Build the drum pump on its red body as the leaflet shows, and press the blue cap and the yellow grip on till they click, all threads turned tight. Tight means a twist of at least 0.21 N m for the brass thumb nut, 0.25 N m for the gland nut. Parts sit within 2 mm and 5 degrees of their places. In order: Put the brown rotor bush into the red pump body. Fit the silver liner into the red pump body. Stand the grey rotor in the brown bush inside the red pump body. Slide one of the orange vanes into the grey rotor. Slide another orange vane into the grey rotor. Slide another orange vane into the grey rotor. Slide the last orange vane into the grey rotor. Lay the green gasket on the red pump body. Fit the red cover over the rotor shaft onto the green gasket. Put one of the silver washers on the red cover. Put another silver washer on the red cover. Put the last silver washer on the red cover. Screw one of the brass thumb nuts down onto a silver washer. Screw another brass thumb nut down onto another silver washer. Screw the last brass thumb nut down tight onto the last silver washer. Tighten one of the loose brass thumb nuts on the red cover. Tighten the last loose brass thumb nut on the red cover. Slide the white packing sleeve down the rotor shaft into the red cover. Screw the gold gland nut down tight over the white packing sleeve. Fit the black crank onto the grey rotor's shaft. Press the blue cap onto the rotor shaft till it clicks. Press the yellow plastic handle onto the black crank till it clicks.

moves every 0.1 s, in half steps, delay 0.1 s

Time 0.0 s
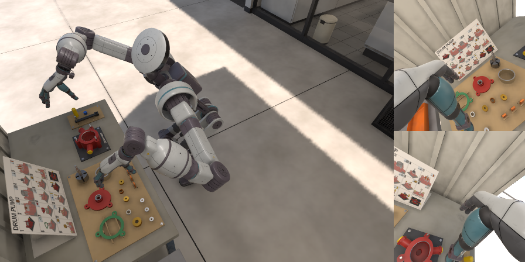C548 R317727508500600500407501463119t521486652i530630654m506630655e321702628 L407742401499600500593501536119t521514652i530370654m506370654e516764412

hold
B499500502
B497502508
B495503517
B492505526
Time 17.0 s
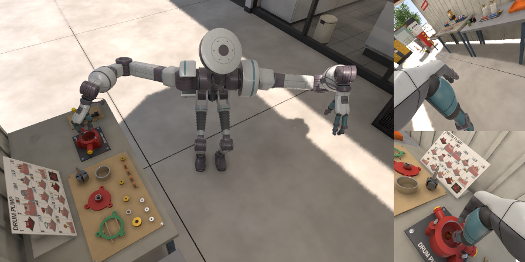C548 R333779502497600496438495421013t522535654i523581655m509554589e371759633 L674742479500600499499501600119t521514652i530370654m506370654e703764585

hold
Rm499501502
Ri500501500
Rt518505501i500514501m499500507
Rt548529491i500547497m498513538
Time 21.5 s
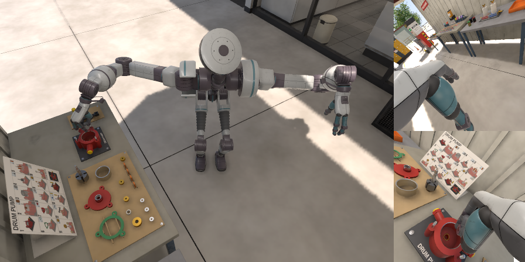C548 R333777501497600497438496422000t529554600i526560654m508554593e371758633 L674742479500600499499501600119t521514652i530370654m506370654e703763585

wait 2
Rt500501509i499510503m500500505
Rt498491535i499527506m499506527
Rt494462552i501553503m498535552
Rt493439543i504558498m499565554
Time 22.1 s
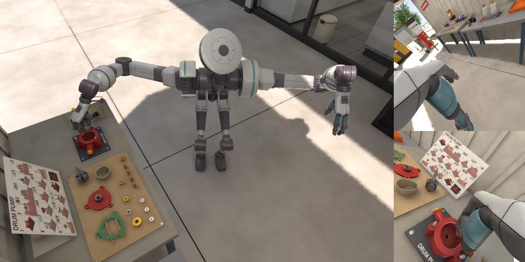C548 R333777501497600496438496422000t529555611i525570656m509554601e371758633 L674742479500600499499501600119t521514652i530370654m506370654e703763585

Rt494441520i507542496m499563534
Ri508522495m503545510
Rt499485497i505507498m503521500
Rm502509499
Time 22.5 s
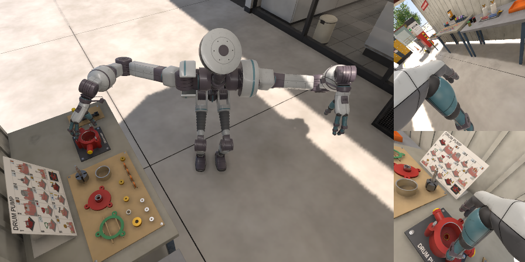C548 R333777501497600496438496422112t521491653i531626655m507621655e371758633 L674742479500600499499501600119t521514652i530370654m506370654e703763585

hold
R502500498500498500500t500505501i500499500m500498500
R511500480500496500500t500509501i500495500m500494500
R523498457500494500500t500511501i501493500m500491500
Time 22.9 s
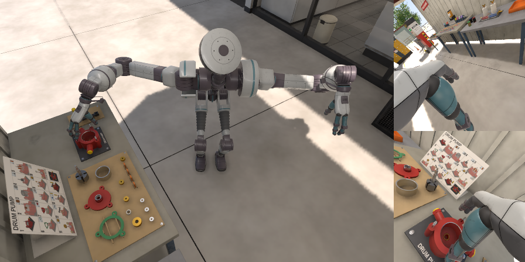C548 R333777501497600496439496421119t521488652i533627655m509630654e371758633 L674742479500600499499501600119t521514652i530370654m506370654e703763585

R536496431502492500500t500511500i501494499m500489500e474492447
R547496412502490500500t500505500m500489500e469490428
R550496403500490500500t500505500i500495499m500495500e470482422
R550498407500488500500i500498499m500495500e474480425
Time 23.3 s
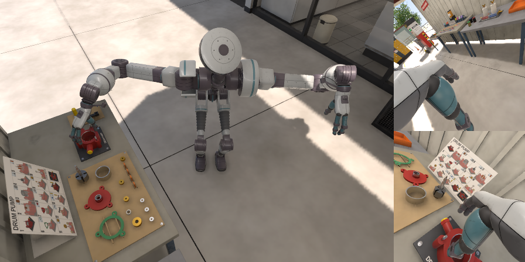C548 R341776488498600497443496418096t522501653i534617655m509617654e366755622 L674742479500600499499501600119t521514652i530370654m506370654e703763586

R543496422500490500500i500497500e479488432
R532498438500492500500t500503500i500501500
R526500452500494500500t500501500i500498500
R526504454500494500500t500503500m500499500
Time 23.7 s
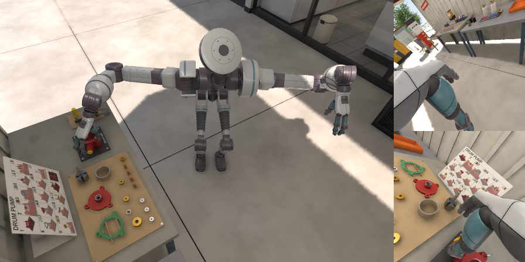C548 R350776470498600498450497414090t522503653i534614655m509613654e361752606 L674742479500600499499501600119t521514652i530370654m506370654e703763586

R535510437498492500500t500499500
R544518418500490500500
R545528414500488500500t500499500
R541536424500490500500
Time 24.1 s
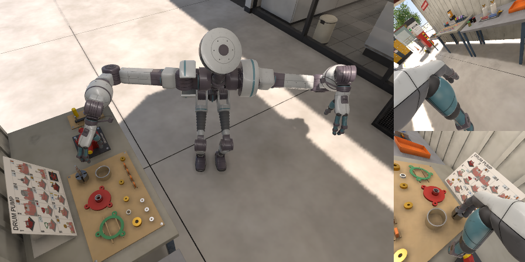C548 R358778457498600498455497411088t522504653i534612655m509612654e359749594 L674742479500600499499501600119t521514652i530370654m506370654e703763586

R529534446500492500500
R517524468498494500500
R507510485
hold
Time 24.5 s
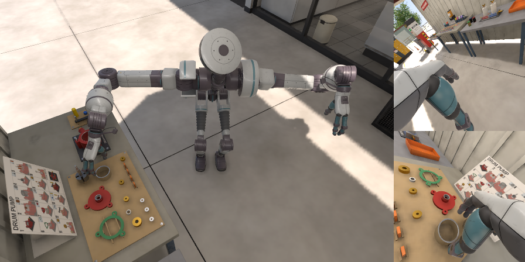C548 R365785444499600498461498408088t522504653i534612655m509612654e358747583 L674742479500600499499501600119t521514652i530370654m506370654e703763586

hold
R500502502
hold
hold
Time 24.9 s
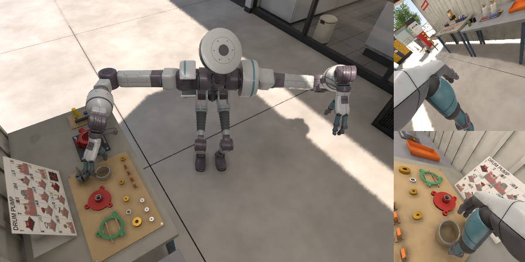C548 R365785443499600497461497408088t522504653i534612655m509612654e358747583 L674742479500600499499501600119t521514652i530370654m506370654e703763586

R507516495
R511536492
R511546494
R507544497e498506498
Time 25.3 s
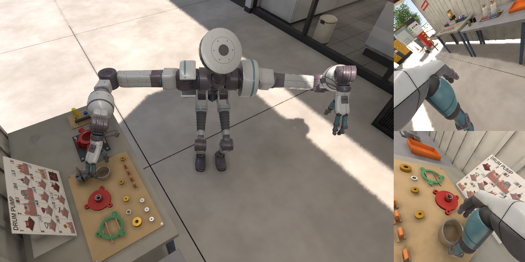C548 R366790442499600498461497408088t522504653i534612655m509612654e358747582 L674742479500600499499501600119t521514652i530370654m506370654e703763586

R502536498e498506500
R500530500e498504500
R500516500e500500500
Re498500500
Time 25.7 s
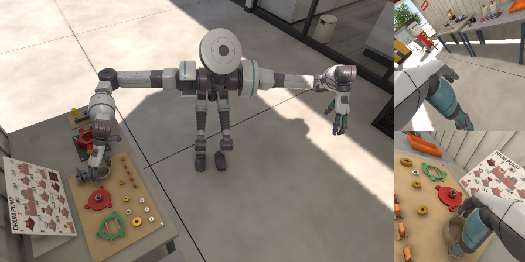C548 R367798442499600498461497408088t522504653i534612655m509612654e358748582 L674742479500600499499501600119t521514652i530370654m506370654e703763585

R500500500
hold
Rt500501500i500498500m500498500
Rt500505500i500495500m500495500
Ri500495500
Rt500505500i500495500m500495500
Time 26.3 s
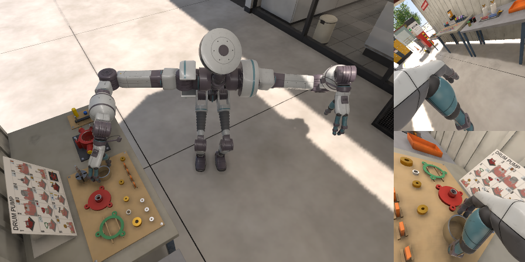C548 R367798442499600497461497408085t522505653i534610655m509610654e358748582 L674742479500600499499501600119t521514652i530370654m506370654e703763585

Rt500504500i500495500m500495500
Rt500504500i500495500m500495500
Rt500499500i500495500m500495500
Rt500504500i500498500m500498500
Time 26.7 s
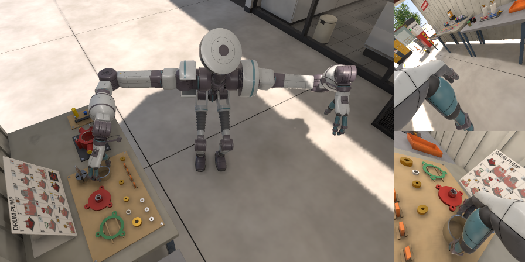C548 R367798442499600497461497408074t522509653i534603655m509603655e358748582 L674742479500600499499501600119t521514652i530370654m506370654e703763585

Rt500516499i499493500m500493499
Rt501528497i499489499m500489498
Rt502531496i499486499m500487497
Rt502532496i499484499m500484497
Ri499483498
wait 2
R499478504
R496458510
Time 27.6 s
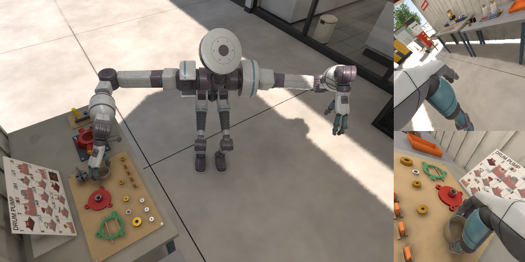C548 R367798442499600497461497408070t521512653i534601655m509602654e358748582 L674742479500600499499501600119t521514652i530370654m506370654e703763585

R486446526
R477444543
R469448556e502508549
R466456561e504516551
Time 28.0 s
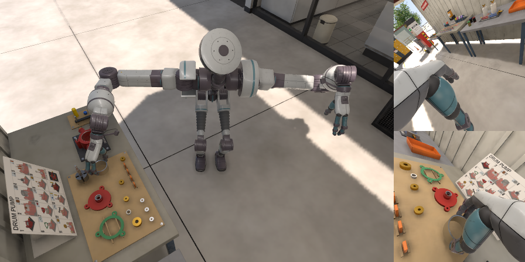C548 R364788447499600497461497408070t521512653i534601655m509602654e358748587 L674742479500600499499501600119t521514652i530370654m506370654e703763585

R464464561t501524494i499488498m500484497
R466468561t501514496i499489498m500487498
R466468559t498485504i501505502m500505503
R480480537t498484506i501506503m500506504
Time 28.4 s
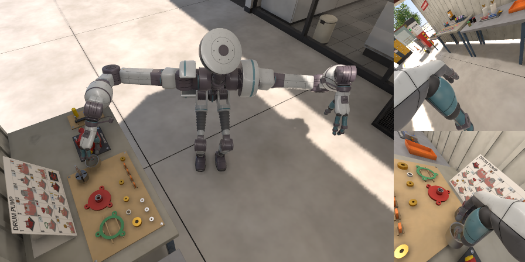C548 R356779460499600497461497408012t524548647i532580652m509581651e360751599 L674742479500600499499501600119t521514652i530370654m506370654e703763585

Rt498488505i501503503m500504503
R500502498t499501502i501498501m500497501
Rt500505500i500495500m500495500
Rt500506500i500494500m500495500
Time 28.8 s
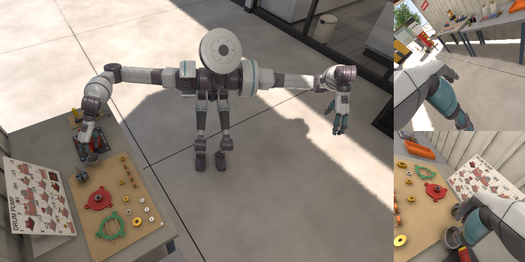C548 R354777465499600497461497408030t522535653i533584655m509585654e360751603 L674742479500600499499501600119t521514652i530370654m506370654e703763586

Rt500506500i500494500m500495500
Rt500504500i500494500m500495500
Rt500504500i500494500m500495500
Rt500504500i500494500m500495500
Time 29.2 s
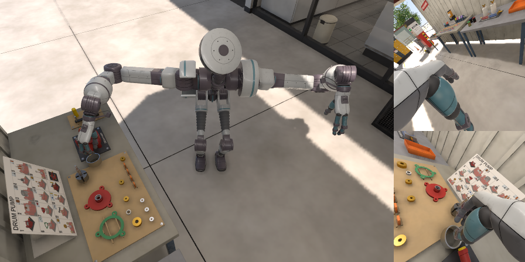C548 R353777465499600497461497408017t522541653i534577655m509579655e360751603 L674742479500600499499501600119t521514652i530370654m506370654e703763585

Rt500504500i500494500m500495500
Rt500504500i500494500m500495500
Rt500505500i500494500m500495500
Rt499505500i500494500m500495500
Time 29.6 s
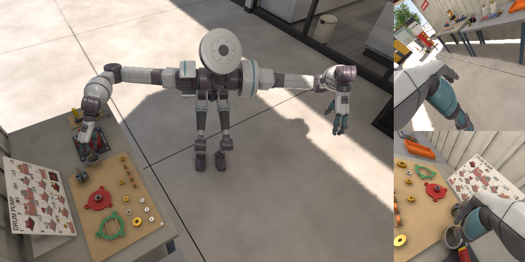C548 R353777465499600497461497408006t522546653i534570655m509573655e360751603 L674742479500600499499501600119t521514652i530370654m506370654e703763585

R498502502498502500500t499496500i500505500m500502500
R493506505496510497500t500491500i500510500m500507500
R487512506497516495500t500487500i500514500m500510500
R485516508495518495500t500487500i500513500m500511500
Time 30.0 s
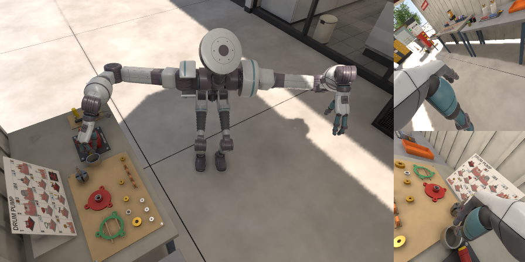C548 R353777466499600496458496409007t521545654i534571655m509573655e361751604 L674742479500600499499501600119t521514652i530370654m506370654e703763585

R483516507493520495500t500488500i500512500m500511500
R484516510493522495500t500488500i500511500m500511500
R485514508495520495500t500488500i500511500m500511500
R485514508495520493500t500488500i500511500m500511500
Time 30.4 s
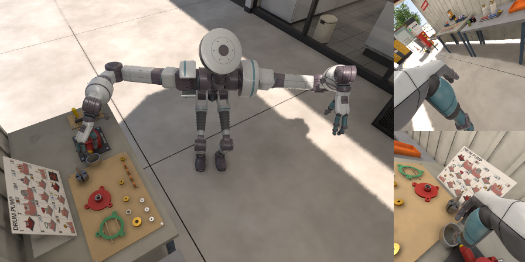C548 R349781467503600491444494417036t521530654i534587655m509586655e361751608 L674742479500600499499501600119t521514652i530370654m506370654e703763585

R485516508495520493500t500488500i500511500m500512500
R485518508495520495500t500488500i500511500m500512500e502510511
R485516508494520497500t500488500i500511500m500511500
R487512506494518497500t500488500i500512500m500511500
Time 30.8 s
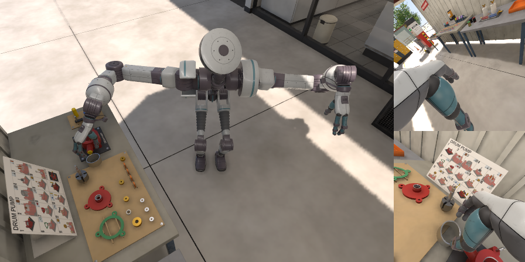C548 R346784469506599487432494427064t521516654i534600655m509601655e362752610 L674742479500600499499501600119t521514652i530370654m506370654e703763585

R491508505496512497500m500508500
R495504503498506498500
hold
R500500500
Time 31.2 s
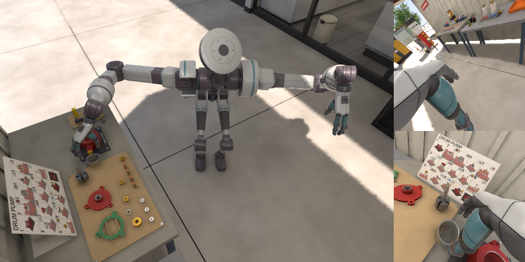C548 R344786469506598483425494434087t521504654i534612655m509612655e363753611 L674742479500600499499501600119t521514652i530370654m506370654e703763586

hold
R503504496
R508516491
R511526486
R511532486
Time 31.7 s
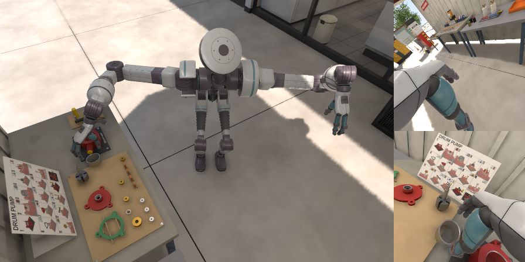C548 R345787469507598483425494434088t521504654i534612655m509612655e362753611 L674742479500600499499501600119t521514652i530370654m506370654e703763586

R510534487
R506530491
R503526494
R503524496e500504502
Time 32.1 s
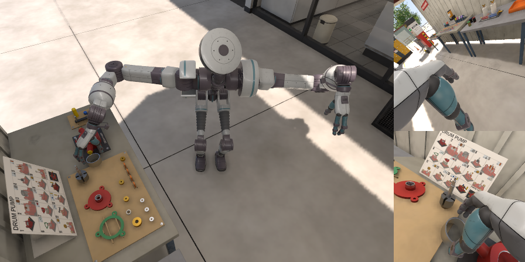C548 R347794466507598484425494434088t521504654i534612655m509612655e362752609 L674742479500600499499501600119t521514652i530370654m506370654e703763586

R502520498e500508500
hold
hold
hold
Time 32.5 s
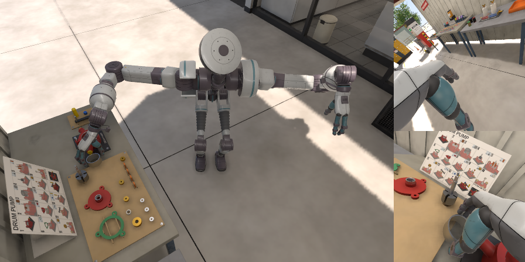C548 R347798465507598484425494434088t521504654i534612655m509612655e362753609 L674742479500600499499501600119t521514652i530370654m506370654e703763585

hold
Rt500501500m500497500
Rt500503500i500498500m500495500
hold
Rt500503500m500495500
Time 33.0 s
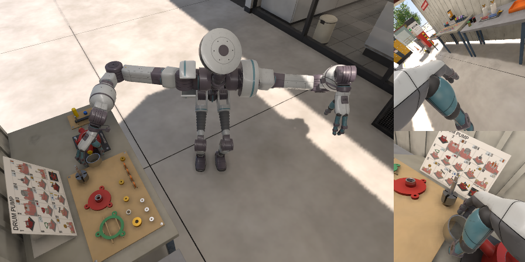C548 R347798465507598483425494434084t521505654i534611655m509609655e362753609 L674742479500600499499501600119t521514652i530370654m506370654e703763585

Rt500503500i500498500m500495500
Rt500503500m500495500
Rt500503500i500498500m500495500
Rt500503500i500498500m500501500
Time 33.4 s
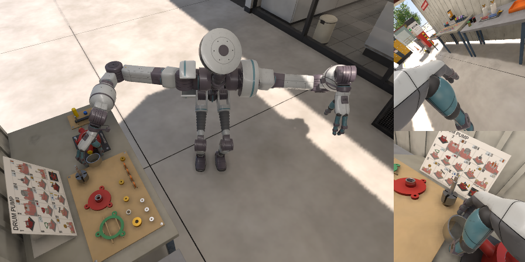C548 R347798465507598483425494434078t521508654i534609655m509604655e362753609 L674742479500600499499501600119t521514652i530370654m506370654e703763585

Rt500499500
Ri500498500
Ri500497500
hold
Ri500497500
Rt500499500i500497500
hold
Ri500497500
Rt500502500i500500499m500498500
Rt501514500i500495499m500493499
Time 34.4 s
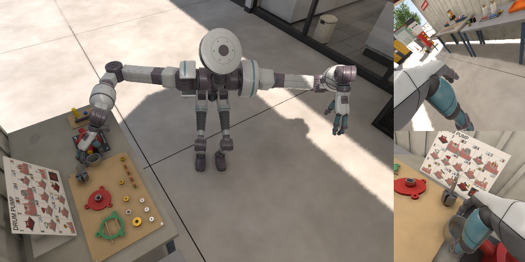C548 R347798465507598483425494434076t521507654i534603655m509605655e362753609 L674742479500600499499501600119t521514652i530370654m506370654e703763585

R500500500t502526498i499490499m500488498
Rt502529497i499487499m500486497
Ri499487499
Rt501530496i499483499m500483497
Ri499483498
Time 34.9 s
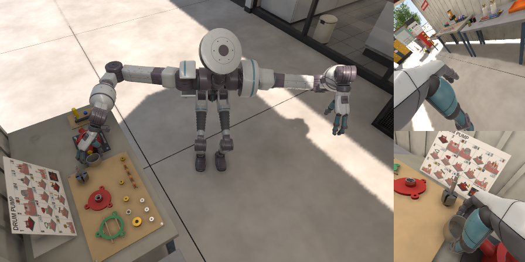C548 R347798465507598483425494434070t522512654i534602654m509603654e362753609 L674742479500600499499501600119t521514652i530370654m506370654e703763585

hold
hold
R503490496
R505480493
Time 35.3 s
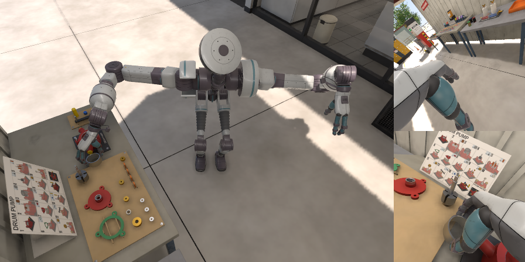C548 R347798465507598484425494434070t521511654i534600654m509602654e362753609 L674742479500600499499501600119t521514652i530370654m506370654e703763585

R506468491506500503500
R506458491511500506500
R508454489515500509500
R508456489517500509500
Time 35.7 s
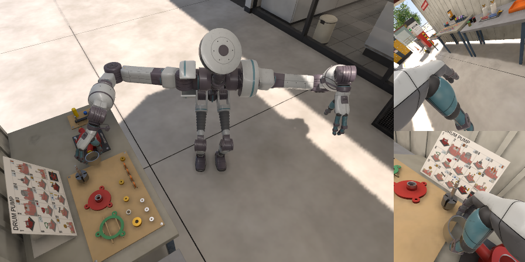C548 R348791464504599489425495434070t521511654i534600654m509602654e361751605 L674742479500600499499501600119t521514652i530370654m506370654e703763585

R506464491515500509500
R503474494511500506500
R503486496
hold
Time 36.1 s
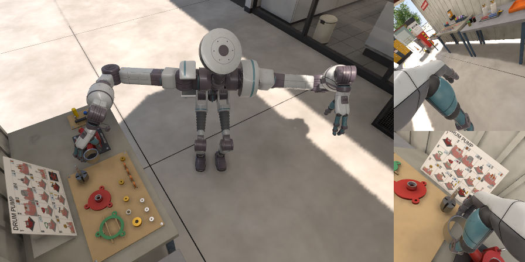C548 R349785462499600498426498433070t521511654i534600654m509602654e359749596 L674742479500600499499501600119t521514652i530370654m506370654e703763585

hold
R493480515500510500500
R487464530500520500500
R483452542500524500500e500510510
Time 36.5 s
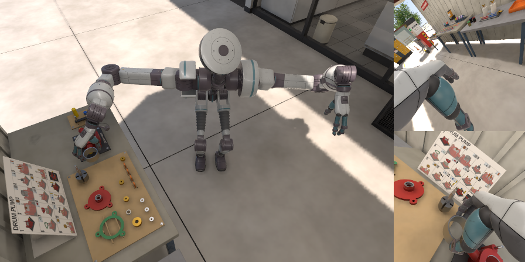C548 R348782464499600498422498437070t521511654i535600654m509602654e359749596 L674742479500600499499501600119t521514652i530370654m506370654e703763585

R482450550502526500500
R483458544502522500500t503531496i498485499
R486470536502516500500
R484468538500516500500
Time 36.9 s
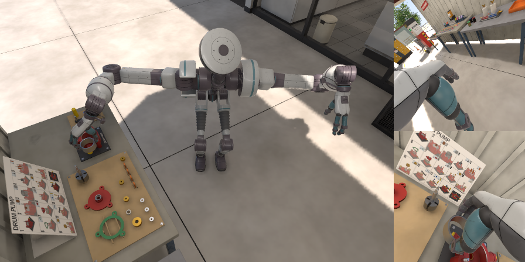C548 R344773474499600499413498451070t521511654i534601655m509602654e360750599 L674742479500600499499501600119t521514652i530370654m506370654e703763585

R480464547502518500500
R477464555502524500500
R476470557502526500500
R480482547502526500500
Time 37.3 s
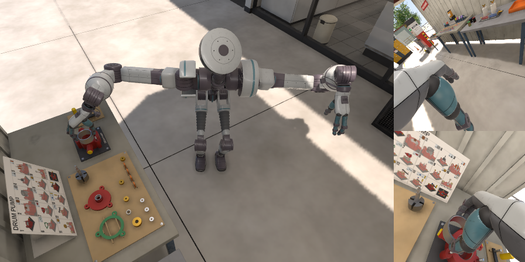C548 R340766484498600499406498466070t522511654i534601655m509602654e360750603 L674742479500600499499501600119t521514652i530370654m506370654e703763586

R486496538500524500500e502506511
R485518540500528500500e504508513
R481536543502532500500e505508521
R481552543502530500500
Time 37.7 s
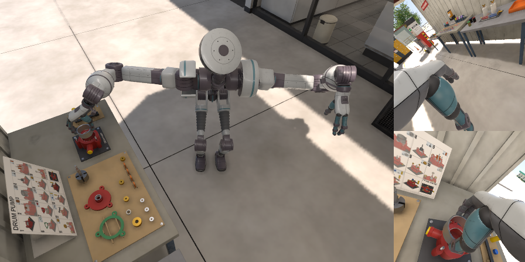C548 R336767494498600499401498486070t522511654i534601655m509602654e361751607 L674742479500600499499501600119t521514652i530370654m506370654e703763586

R486558538502524500500
R489550529502518500500
R493536517500514500500
R497518508
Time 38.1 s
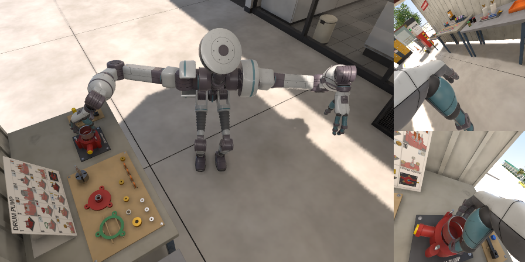C548 R332779501498600500400498503070t522511654i534601655m509602654e363752613 L674742479500600499499501600119t521514652i530370654m506370654e703763585

hold
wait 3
R502500500
R502504500498500502500
R500508500
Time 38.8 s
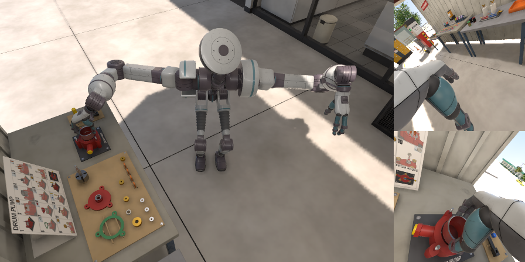C548 R332781502498600500400498505070t522511654i534601655m509602654e363752614 L674742479500600499499501600119t521514652i530370654m506370654e703763585

R500512500
R500516500
R500516500
R500516500e501510506
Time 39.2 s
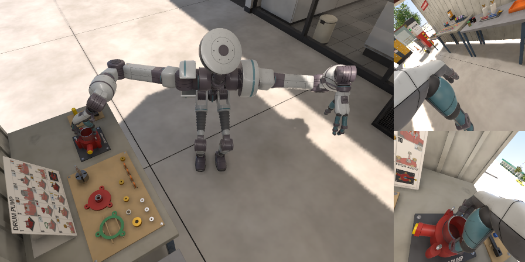C548 R332784502497600499400497505070t522511654i534601655m509602655e364752615 L674742479500600499499501600119t521514652i530370654m506370654e703763585

R500512500t501530496
hold
R502500502
hold
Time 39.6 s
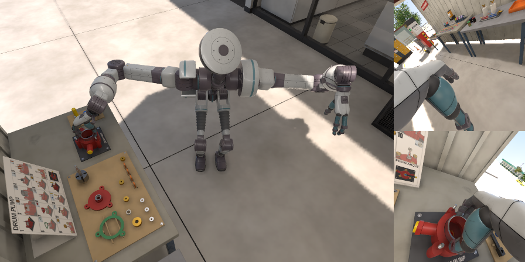C548 R332787502497600499400497505070t522511654i534601655m509602655e364753615 L674742479500600499499501600119t521514652i530370654m506370654e703763585

hold
R500500500t500523498i498488499m500488498
Rt500508500i499496500m500496500
Rt500499500i500501500m500501500
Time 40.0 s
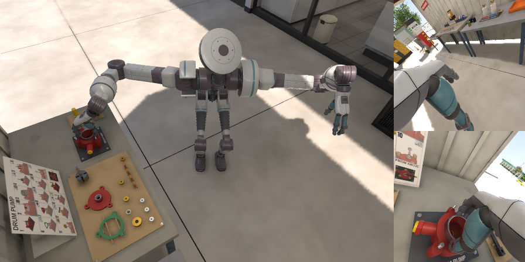C548 R332787502497600499400497505070t522511654i534601655m509602655e364753616 L674742479500600499499501600119t521514652i530370654m506370654e703763585

hold
Ri500501500m500501500
R502496500t500499500i500501500m500501500
R500486500t500496500i500506500m500505500
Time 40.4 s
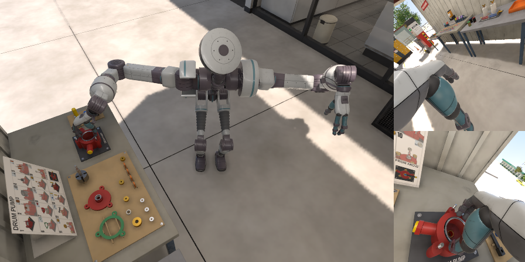C548 R332787502497600499400497505073t522510654i534602655m509604655e364753616 L674742479500600499499501600119t521514652i530370654m506370654e703763585

R500476500i500507500m500506500
R500472500t500498500
R500476500
R500484500
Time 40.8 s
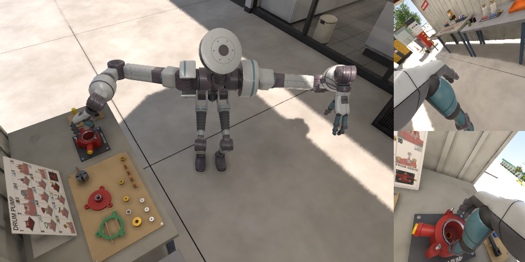C548 R332782502497600499400497505082t522507654i534609655m509609655e364752615 L674742479500600499499501600119t521514652i530370654m506370654e703763585

hold
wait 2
Rt500499500i499501500m500499499
Rt499495500i496506500m499485496
Rt499488500i492514500m498458476
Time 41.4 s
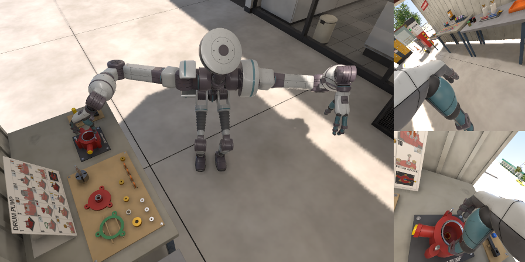C548 R332780502497600499400497505082t522507654i534609655m509609655e363752614 L674742479500600499499501600119t521514652i530370654m506370654e703763585

Rt500483499i492518499m499450454
Rt500485498i492514497m500463449
Ri495506498
Rt500496499m501496486
